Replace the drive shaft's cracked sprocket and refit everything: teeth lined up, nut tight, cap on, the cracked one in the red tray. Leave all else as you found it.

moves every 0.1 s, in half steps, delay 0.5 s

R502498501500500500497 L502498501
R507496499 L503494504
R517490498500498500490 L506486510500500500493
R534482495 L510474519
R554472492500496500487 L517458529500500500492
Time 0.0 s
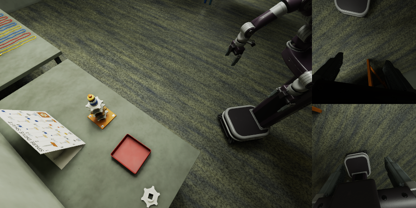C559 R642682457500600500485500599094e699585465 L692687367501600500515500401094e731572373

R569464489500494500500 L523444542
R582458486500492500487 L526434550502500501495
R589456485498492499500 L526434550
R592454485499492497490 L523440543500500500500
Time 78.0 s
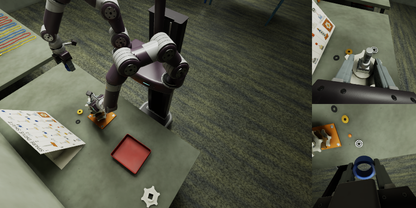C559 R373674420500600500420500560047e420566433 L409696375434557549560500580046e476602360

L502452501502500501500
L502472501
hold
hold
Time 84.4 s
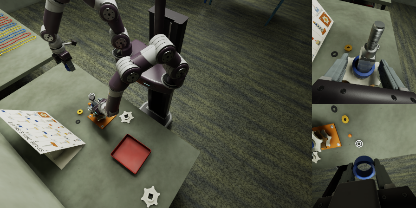C559 R373673420500600500420500560047e419566433 L409707375435557550560500580072e477614360

L504488500500500500490
L504478500499500502490
L503466499
L502454501500500500500
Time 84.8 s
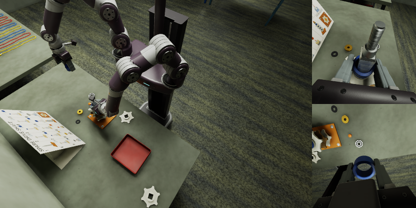C559 R373673420500600500420500560047e419566433 L409707375435557550560500580047e477614360

L502440501
L504430502
L504424502
L502424501
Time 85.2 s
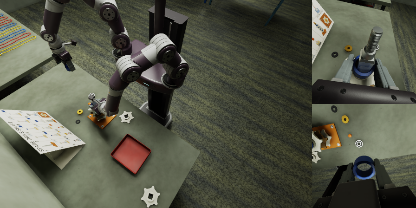C559 R373673420500600500420500560047e419566433 L409705375434557549560500580047e477612361

L502426501
L502432501
L502448501
L502466501
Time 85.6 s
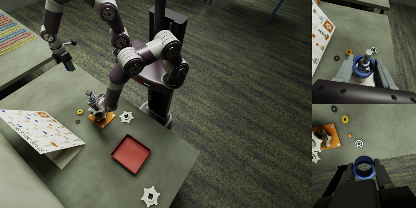C559 R373673420500600500420500560047e419566433 L409694375434557549560500580047e481602362

L502482501
hold
L504498500
hold
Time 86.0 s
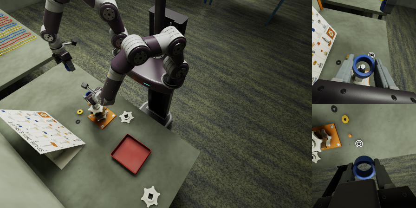C559 R373673420500600500420500560047e419566433 L409679375434557549560500580047e486591365

hold
hold
hold
hold
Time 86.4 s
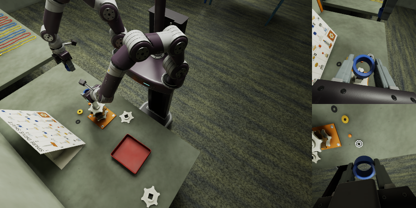C559 R373673420500600500420500560047e419566433 L409674375435557549560500580047e487588366

hold
L502498488500498500500
L501498471
L501500446500496500500
L500508423500492500500
L496532417499488502500
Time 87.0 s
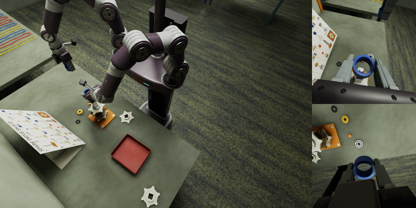C559 R373673420500600500420500560047e419566433 L409674375435557549560500580047e487588366

L495560423499488502500
L497584437499488502500
L498596452500488500500
L501602460498488499500
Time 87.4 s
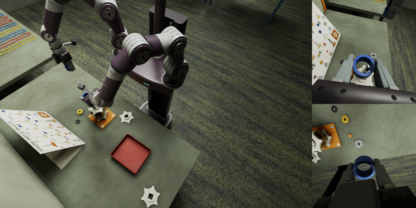C559 R373673420500600499420500560047e419566433 L409675366434557548558500581047e487589363

L500602462497488501500
L500604462497488501500
L500604462500488500500
L502602462500488500500
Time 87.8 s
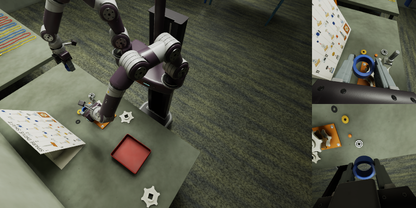C559 R373673420500600500420500560047e419566433 L408686353430557544553500585047e484600353

L499602463497488501500
L500598466497490501500
L501590469499490502500
L502576479
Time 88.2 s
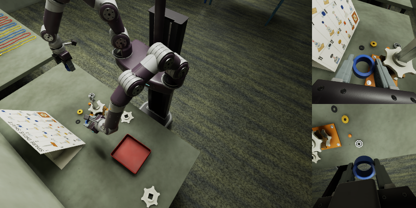C559 R373673420500600499420500560047e419566433 L407707344427557538547500588047e480618346

L503562490498496499500
L502544496498496499500
L502530501
L504518502
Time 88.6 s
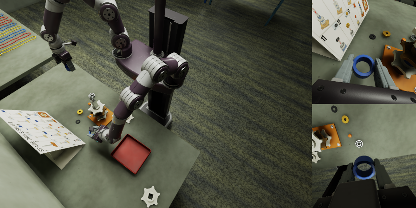C559 R373673420500600500420500560047e419566433 L406731336425557533540500592047e479639342

L502510501
L502504501
L502502501
hold
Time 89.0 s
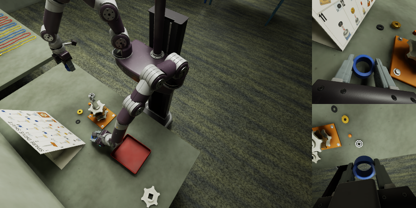C559 R373673420500600500420500560047e419566433 L406743333424557531537500593047e480653341

hold
hold
L502500501500500500516
L504496502500500500519
